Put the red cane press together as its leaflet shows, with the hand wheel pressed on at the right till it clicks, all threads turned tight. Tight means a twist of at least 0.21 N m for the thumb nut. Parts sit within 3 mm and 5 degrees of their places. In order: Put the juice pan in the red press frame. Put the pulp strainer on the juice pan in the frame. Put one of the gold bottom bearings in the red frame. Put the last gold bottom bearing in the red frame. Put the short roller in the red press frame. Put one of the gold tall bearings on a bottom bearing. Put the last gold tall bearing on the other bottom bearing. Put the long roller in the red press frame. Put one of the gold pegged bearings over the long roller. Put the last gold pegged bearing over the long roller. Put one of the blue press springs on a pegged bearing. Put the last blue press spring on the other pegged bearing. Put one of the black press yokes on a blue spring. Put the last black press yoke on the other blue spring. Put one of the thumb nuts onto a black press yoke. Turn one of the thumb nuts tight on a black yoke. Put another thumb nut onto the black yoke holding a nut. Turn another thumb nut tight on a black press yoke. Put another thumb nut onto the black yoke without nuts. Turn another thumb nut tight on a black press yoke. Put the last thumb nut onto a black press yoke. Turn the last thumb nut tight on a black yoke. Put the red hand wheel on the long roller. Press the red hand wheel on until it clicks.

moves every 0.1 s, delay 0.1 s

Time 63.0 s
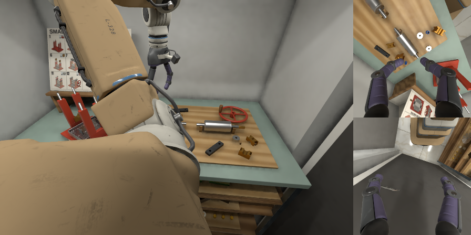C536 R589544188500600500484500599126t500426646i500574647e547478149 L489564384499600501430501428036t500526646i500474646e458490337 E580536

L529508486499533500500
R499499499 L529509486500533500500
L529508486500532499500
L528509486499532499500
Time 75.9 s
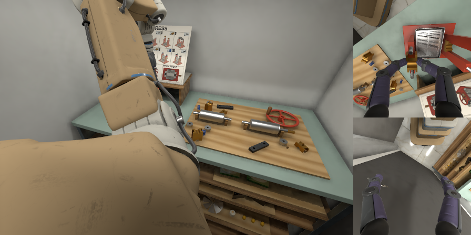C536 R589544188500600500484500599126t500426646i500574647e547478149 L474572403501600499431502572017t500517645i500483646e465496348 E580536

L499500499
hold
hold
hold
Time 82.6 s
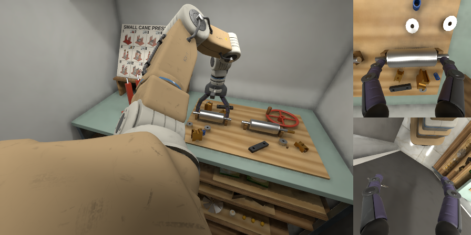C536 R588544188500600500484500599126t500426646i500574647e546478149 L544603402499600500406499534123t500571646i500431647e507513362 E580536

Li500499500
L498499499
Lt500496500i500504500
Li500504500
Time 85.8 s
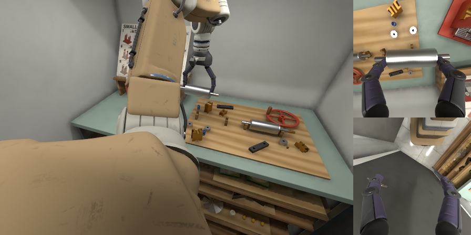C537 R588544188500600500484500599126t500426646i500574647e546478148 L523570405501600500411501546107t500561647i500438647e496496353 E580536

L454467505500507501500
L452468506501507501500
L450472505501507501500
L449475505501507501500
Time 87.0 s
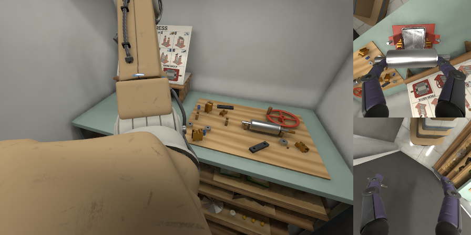C537 R589544188500600500484500599126t500426646i500574647e547478148 L462559415501600499431501572107t500562647i500438647e480497354 E580536

L501542498
L501536497
L500525497
L499516498
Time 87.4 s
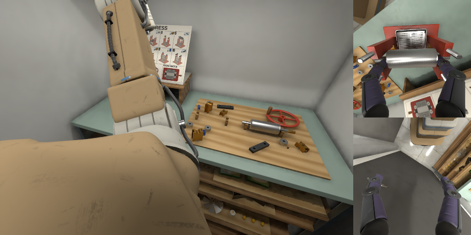C537 R589544188500600500484500599126t500426646i500574647e547478148 L461579415500600499431501572107t500562647i500438647e471502355 E580536

L499504498
hold
hold
L500493498
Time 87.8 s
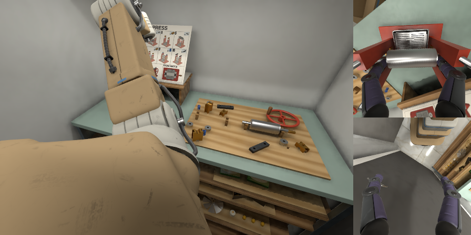C537 R589544187500600500484500599126t500426646i500574647e547478148 L461586415500600499431501572107t500562647i500438647e469505356 E580536

hold
L500495497501500500500
L500495497
L500495497
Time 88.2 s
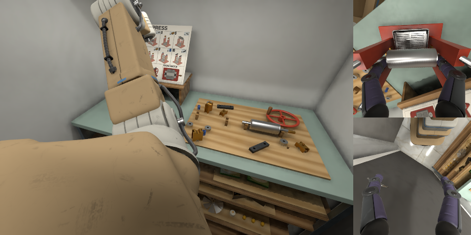C537 R589544188500600500484500599126t500426646i500574647e547478148 L461586415500600500431500572107t500562647i500438647e468504355 E580536

L500496497
L500497497
L499497498
L499497498
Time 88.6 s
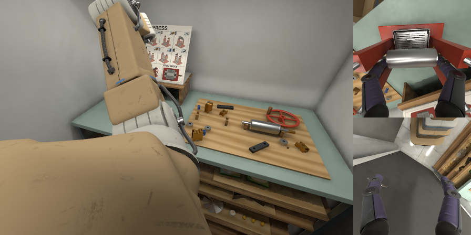C537 R589544188500600500484500599126t500426646i500574647e547478148 L462587415500600500431500572107t500562647i500438647e468505355 E580536

L499497498
L500498498
L500498498
L500498498
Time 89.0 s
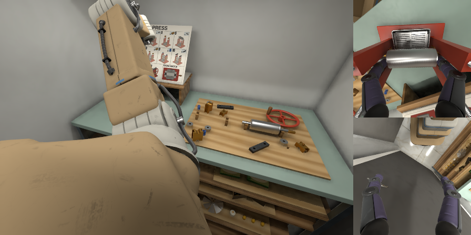C537 R589544188500600500484500599126t500426646i500574647e547478148 L462589415500600500431500572107t500562647i500438647e467506356 E580536

L499497498
L499497498
L499498498
L499498498
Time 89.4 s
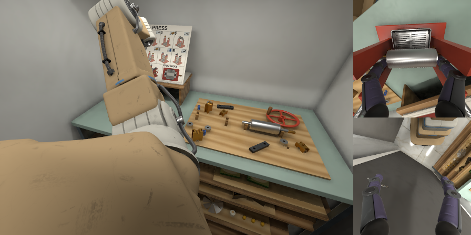C537 R589544188500600500484500599126t500426646i500574647e547478148 L462590415500600500431500572107t500562647i500438647e467507356 E580536

L499498498
L499498497
L500498497
hold
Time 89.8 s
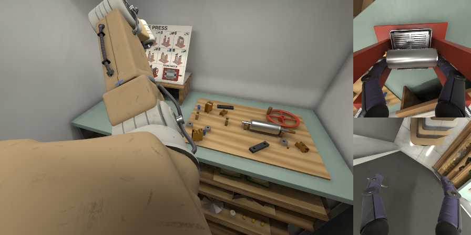C537 R589544188500600500484500599126t500426646i500574647e547478148 L461593415500600500431500572107t500562647i500438647e466508356 E580536

hold
hold
L499493498
hold
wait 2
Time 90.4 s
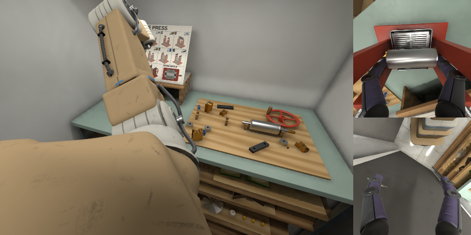C537 R589544188500600500484500599126t500426646i500574647e547478148 L462593415500600500431500572107t500562647i500438647e466508357 E580536

L499499498t500476501i500537500
Lt500496501i500506501
L500499498t500502500i500498500
Lt500503500i500496500
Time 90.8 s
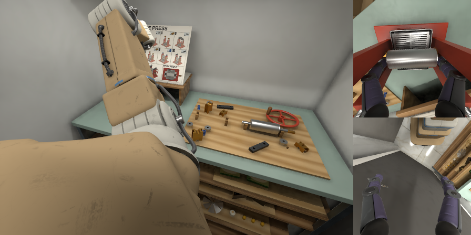C537 R589544188500600500484500599126t500426646i500574647e547478148 L461593415500600501431500572109t500563646i500437647e466508357 E580536

Lt500508499i500493500
Li500493500
Li500497500
L499499499t500501500
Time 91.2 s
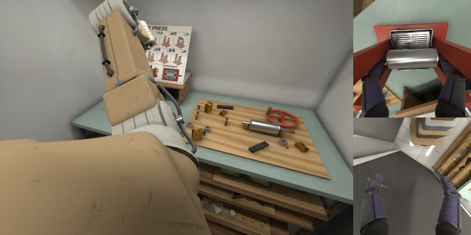C536 R589544188500600500484500599126t500426646i500574647e547478149 L462593415500600501431500572124t500571646i500430647e466508357 E580536

Lt500499500i500502500
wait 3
L499497498
hold
L500493499
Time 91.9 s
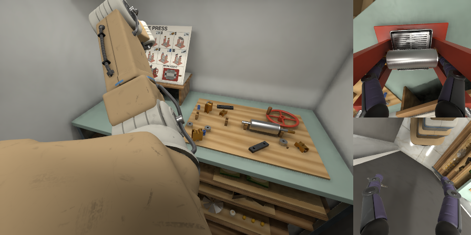C536 R589544188500600500484500599126t500426646i500574647e547478149 L461593415500600500431500572122t500570646i500431646e466508357 E580536

L500482499
L499469499
L499457498
L500449498
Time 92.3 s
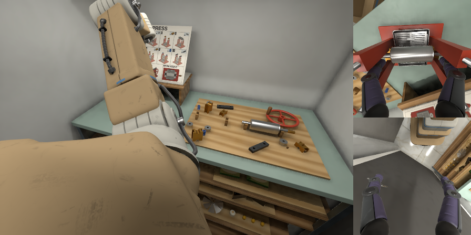C537 R589544188500600500484500599126t500426646i500574647e547478149 L461586415500600501431500572122t500570646i500431646e468505356 E580536

L501446499
L507451500500504500500t500490500i500510500
L517467500500514500500t500488500i500512500
L524480501499523500500t500489500i500512500
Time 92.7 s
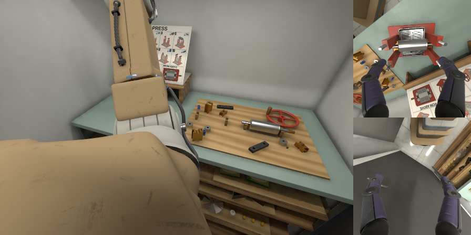C536 R589544188500600500484500599126t500426646i500574647e547478149 L463565416500600501433499574119t500568646i500433647e477497354 E580536

L528491502499528500500t500493500i500511500
L531497503500531499500t500495500i500512500
L532499503500532499500t500495500i500512500
L530499502500531499500t500494500i500512500
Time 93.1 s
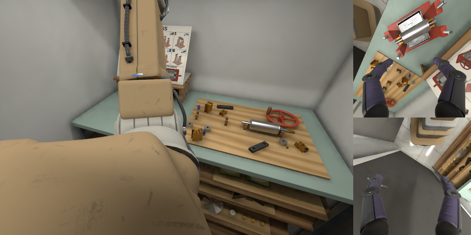C536 R588544188500600500484500599126t500426646i500574647e547478149 L477560417500600500472500596088t500555646i500450647e484495353 E580536

L531501502501531499500t500493500i500512500
L530503502501530499500t500492500i500512500
L530505502500531499500t500492500i500512500
L529507502500531500500t500492500i500512500
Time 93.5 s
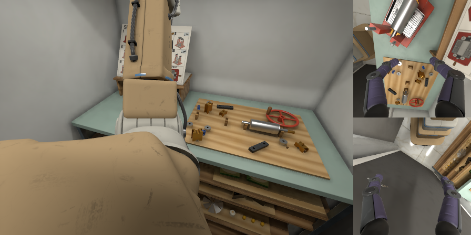C536 R588544188500600500484500599126t500426646i500574647e547478149 L491562419500600500520500598066t500546646i500464647e490494352 E580536

L529508502500531500500t500492500i500505500
L529509502500531499500t500489500i500505500
L528511502501530499500t500488500
L527513502501531499500t500495500
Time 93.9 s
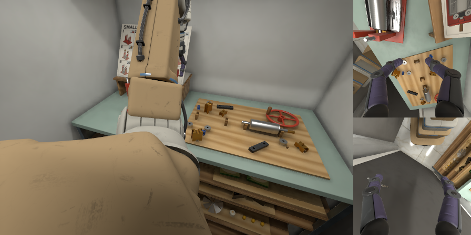C536 R588544188500600500484500599126t500426646i500574647e547478149 L502565420499600499557501582049t500537646i500471647e496495353 E580536

L526513502500531499500t500491498i500518495
L526514502500530499500t500498500i500502500
L526515502500530499500t500488497i500515495
L525515502501530499500t500499501i500492502
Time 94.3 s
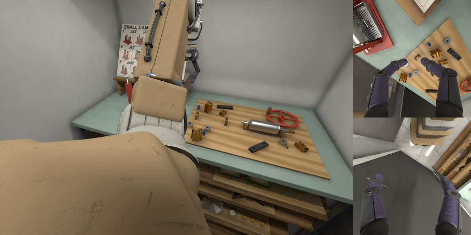C536 R588544188500600500484500599126t500426646i500574647e547478149 L516573421499600500591501542030t500527645i500481645e502499356 E580536

L525517501501531499500
L525517501500531499500
L525517502500531499500
L525517502500531499500
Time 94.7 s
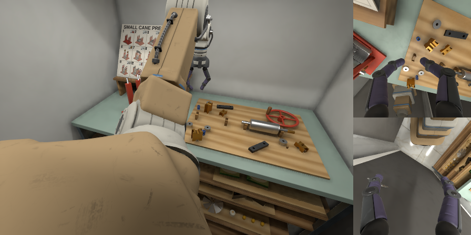C536 R588544188500600500484500599126t500426646i500574647e547478149 L526580422499600500600501502033t500526646i500476646e507506358 E580536

L525517502501531499500
L523516501501530499500
L521514501500527499500
L517512501500522499500
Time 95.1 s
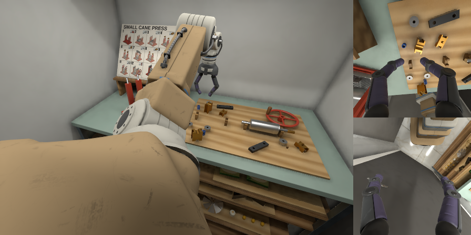C536 R588544188500600500484500599126t500426646i500574647e546478149 L538589423499600500588500452035t500526646i500474647e513515361 E580536

L512509500500516499500
L508505499500511499500
L503501499
L499499498501501500500
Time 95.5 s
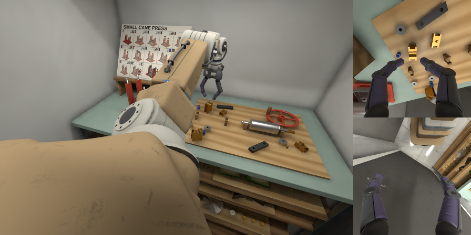C537 R588544188500600500484500599126t500426646i500574647e546478148 L543593424500600500575500434035t500526646i500474647e515524363 E580536

hold
hold
L500511498500500499500
L501523497500501499500
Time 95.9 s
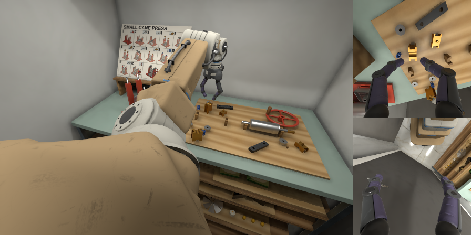C536 R588544188500600500484500599126t500426646i500574647e546478149 L544593424500600500575501433035t500526646i500474647e516524363 E580536

L500521498
L499514498
L499509498
L499508498i500501500
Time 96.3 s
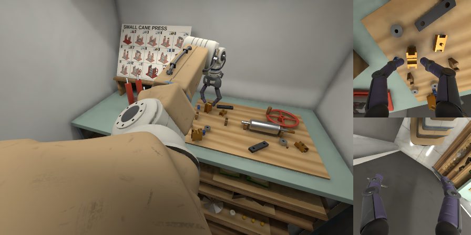C537 R588544188500600500484500599126t500426646i500574647e546478149 L544603424500600500574500433035t500526646i500474647e516529364 E580536

L499506498t500495499i500507498
L499503498t500499500i500501500
Lt500493499i500509498
Lt500501501i500498501
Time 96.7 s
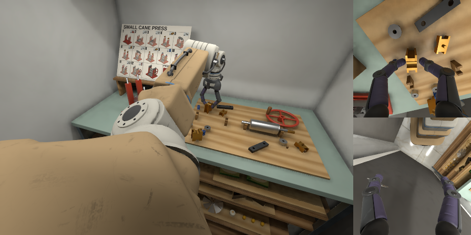C537 R588544188500600500484500599126t500426646i500574647e546478149 L544606424500600500574500433029t500524646i500478646e516531364 E580536

L498498497t500496501i500503501
Lt500496500i500502501
Lt500495500
Lt500494500i500505500
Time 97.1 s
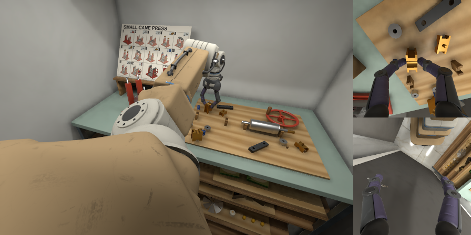C537 R588544188500600500484500599126t500426646i500574647e546478149 L544606424500600500574500433022t500519646i500481647e516530364 E580536

Lt500499500i500501500
L499498498t500494498i500510497
Lt500489495i500519492
Lt500484493i500524489
hold
Lt500484493i500524489
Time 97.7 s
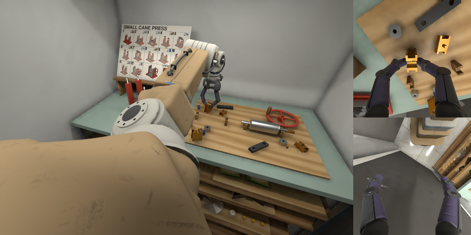C537 R588544188500600500484500599126t500426646i500574647e546478149 L544606424500600500574500433017t500517646i500483646e516531364 E580536

Li500524490
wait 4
L499497497
hold
L499497497
hold
hold
L499493497
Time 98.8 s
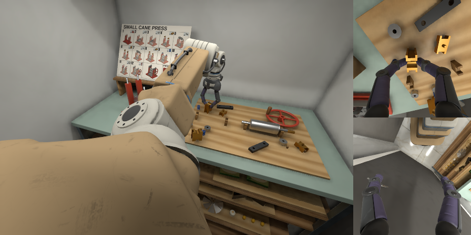C537 R588544188500600500484500599126t500426646i500574647e546478148 L544606424500600500574500433017t500517646i500483646e517530364 E580536

L499488497
L498479497
L498469498500499500500
L495459498500497500500
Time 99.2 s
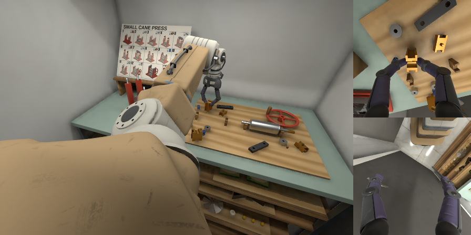C537 R588544188500600500484500599126t500426646i500574647e546478148 L544603424500600500574500433017t500517646i500483646e516527364 E580536

L492454498500492500500
L486460499500482500500
L480468501500473500500
L476474502499469501500
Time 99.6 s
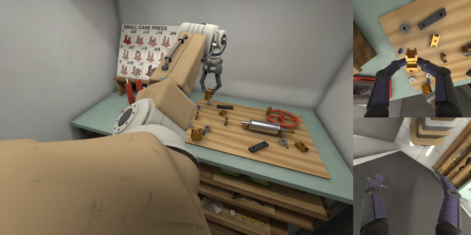C537 R588544188500600500484500599126t500426646i500574647e546478148 L541585425501600500583499444017t500517646i500483646e513519363 E580536

L475477503500469501500
L474478503500468501500
L474477502500468500500
L474478502500468500500
